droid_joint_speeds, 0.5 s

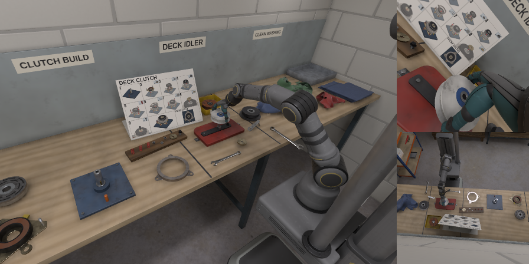R joints -38 34 -45 88 36 33 -18, 605 55 107, -2 0 -100, 100 0 -2, 81, tips 13 -12 102, 18 96 99, 3 93 103. Torso joints 518. Base. Camera -122 710 735, 65 -46 -61, -55 -83 5

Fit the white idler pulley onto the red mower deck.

[0.03, 0.02, 0.05, 0.04, 0.03, -0.06, -0.04, 0.02, 0.000, 0.000, 0.000, 0.000, 0.000, 0.000, 0.000, 0.000, 0.000, 0.000, 0.000, 0.000, 0.000]
